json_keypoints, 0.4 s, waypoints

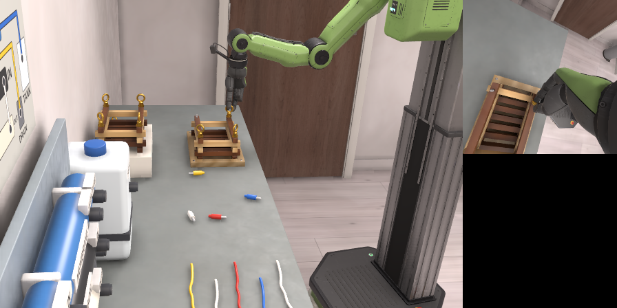R 599 -177 127, 26 51 -82, -35 -74 -57, 5, tips 14 35 126, 21 53 125, 3 58 127, -10 40 66. Base. Camera 1124 1483 784, -28 -86 -43, -96 29 5
{"arm": {"points": [568.1, -238.5, 225.5, 603.3, -168.2, 134.0, 594.6, -186.7, 119.8], "thumb": [14.4, 35.4, 125.5], "index": [20.8, 52.5, 125.5], "middle": [3.1, 58.3, 127.4], "ring": [-10.0, 40.1, 65.5]}, "base": [0.0, 0.0, 0.000]}

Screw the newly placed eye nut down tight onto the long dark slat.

{"arm": {"points": [530.4, -200.4, 222.8, 605.6, -173.4, 132.7, 590.6, -178.9, 120.7], "thumb": [14.5, 55.0, 118.6], "index": [20.3, 45.6, 123.0], "middle": [3.9, 50.1, 124.1], "ring": [-10.0, 40.1, 65.6]}, "base": [-0.8, 0.0, 0.000]}
